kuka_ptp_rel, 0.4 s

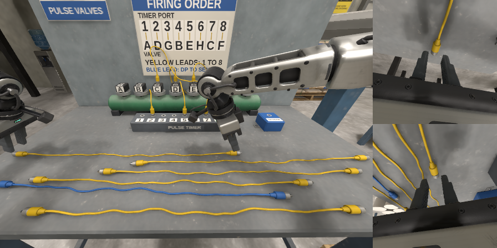R joints 117 19 -116 93 -75 97 -26, 449 -149 52, 0 -42 -91, 100 1 0, 26. L joints 124 68 -126 84 -102 93 -78, 445 539 50, -1 42 -91, -100 0 0, 26. Torso joints 283. Base. Head 0 32. Camera 130 0 327, 84 0 -54, 0 -100 0

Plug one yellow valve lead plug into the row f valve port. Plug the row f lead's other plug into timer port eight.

R: PTP_REL {A1 -2.66, A2 0.70, A3 -1.70, A4 1.28, A5 -2.61, A6 -2.78, A7 1.19}
L: PTP_REL {A1 -5.99, A2 1.20, A3 2.78, A4 -0.25, A5 -2.14, A6 -2.96, A7 0.66}
SET_base({forward -0.3, left 0.0, turn_left 0.00})
